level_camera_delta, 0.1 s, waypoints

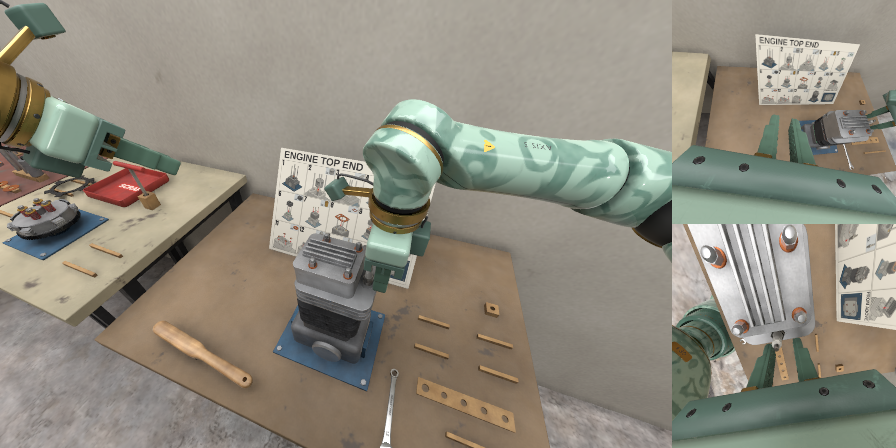R 73 319 241, 0 100 2, 31 -2 95, 26. L -235 163 312, 40 70 58, 82 0 -57, 15. Base. Head 0 41. Camera 568, 0 66 75, 100 0 0

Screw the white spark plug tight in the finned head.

R491504499500477500497 L499500500499500500500 E498500
